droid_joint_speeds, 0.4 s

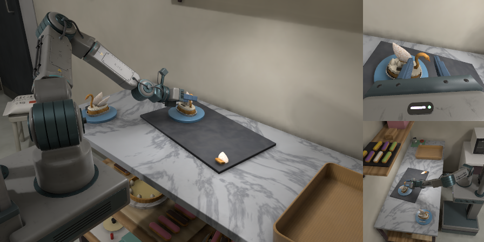R joints -62 64 -54 116 30 -28 10, 675 82 924, 88 -31 -35, -15 -90 41, 50. Torso joints 530. Base. Camera -248 -661 1454, 67 57 -47, 66 -75 2

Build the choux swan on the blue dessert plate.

[-0.03, -0.02, -0.01, 0.03, 0.00, 0.00, 0.00, 0.55, 0.000, 0.000, 0.000, 0.000]
